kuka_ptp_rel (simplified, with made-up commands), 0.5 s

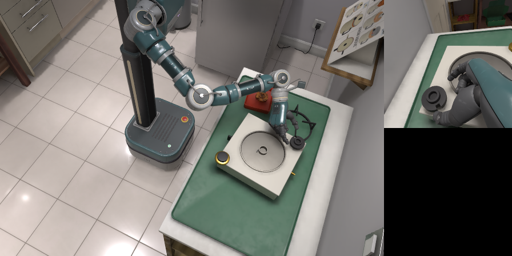R joints 62 20 -66 71 5 -101 153, 725 -180 136, 70 -12 -70, -18 -98 -1, 45, tips 15 6 124, 15 88 126, 6 44 74, -10 40 66, -22 39 59. Torso joints 720. Base. Camera 610 -937 1216, -20 48 -85, 90 43 3

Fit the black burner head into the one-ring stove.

PTP_REL {A1 0.28, A2 -2.96, A3 0.24, A4 -8.83, A5 -0.34, A6 5.87, A7 -0.47}
GRIP(45.2)
